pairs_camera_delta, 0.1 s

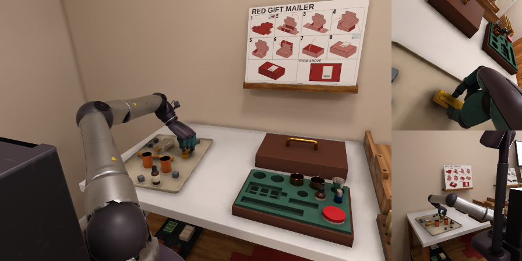R -33 84 1074, 6 92 39, 89 12 -43, 8, tips 15 29 124, 16 60 126, 6 44 69, -10 40 61, -21 40 55. Base. Camera 521, -7 -92 -39

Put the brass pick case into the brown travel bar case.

position x=+2 y=-30 z=-18 rotation rx=+0.2 ry=-2.3 rz=-1.1 grip=-8 thumb thumb_x=+1 thumb_y=+12 thumb_z=-3 index index_x=+1 index_y=-10 index_z=-3 middle middle_x=+0 middle_y=+0 middle_z=-3 ring ring_x=+0 ring_y=+0 ring_z=-3 little little_x=+0 little_y=+0 little_z=-2 | base forward=+0 left=+0 turn_left=+0.0
